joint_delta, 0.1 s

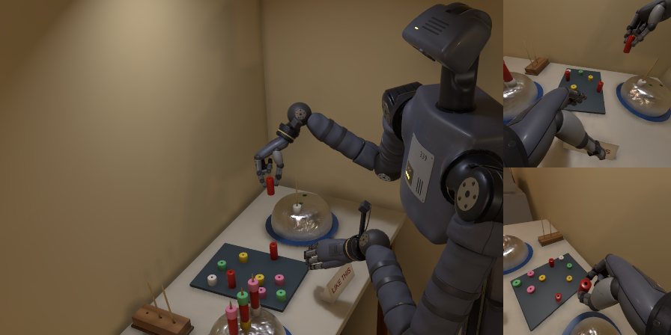R joints -10 32 41 114 66 -89 1, 401 -429 1039, 3 41 -91, 100 -7 0, 8, tips 15 30 124, 16 62 126, 7 43 69, -10 41 61, -21 40 55. L joints 22 11 -87 111 -11 -58 100, 271 -198 926, -15 -65 -75, -98 22 0, 96, tips 15 12 123, 21 -106 124, 4 -106 125, -13 -107 122, -28 -104 102. Torso joints 827. Camera 559 1065 1907, -6 -88 -48, -99 11 -7

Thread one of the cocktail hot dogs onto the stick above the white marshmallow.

R477532583491562452483492t500506499i501494499m500500500r500500500l501499500 L500500500501500499500500
